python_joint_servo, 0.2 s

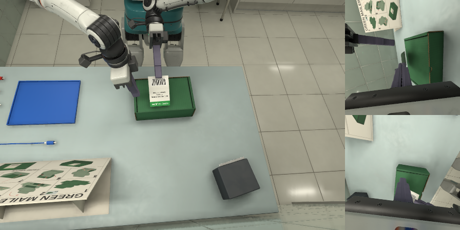R joints 112 24 -101 73 -66 82 -45, 558 -85 157, 8 21 -97, -100 -3 -9, 0. L joints 117 2 -112 124 -132 96 39, 481 -1 153, 90 4 -43, -43 -2 -90, 0. Torso joints 274. Base. Camera 923 -36 781, -40 11 -91, 7 99 9
right.servo_j([1.946, 0.413, -1.761, 1.268, -1.150, 1.429, -0.780])
right.gripper.move(0.000)
left.servo_j([2.050, 0.039, -1.953, 2.163, -2.295, 1.678, 0.682])
left.gripper.move(0.000)
torso.move(0.274)
base.move(0.000, 0.000, 0.000)

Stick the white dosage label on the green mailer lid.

right.servo_j([1.946, 0.413, -1.761, 1.270, -1.151, 1.428, -0.779])
left.servo_j([2.014, 0.014, -1.988, 2.168, -2.328, 1.695, 0.724])
